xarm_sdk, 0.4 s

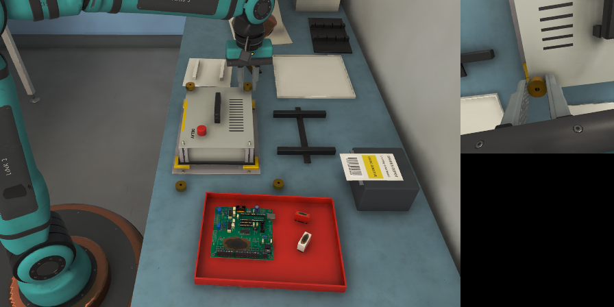R 530 389 72, 0 0 -100, -98 -20 0, 23. Camera 582 -466 671, -8 70 -70, 99 11 0
arm.set_servo_cartesian([530.4, 389.2, 71.6, 179.9, 0.1, -78.7])
arm.set_gripper_position(181)

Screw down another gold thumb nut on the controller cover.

arm.set_servo_cartesian([530.4, 389.7, 71.3, 179.9, 0.0, -138.9])
arm.set_gripper_position(3)
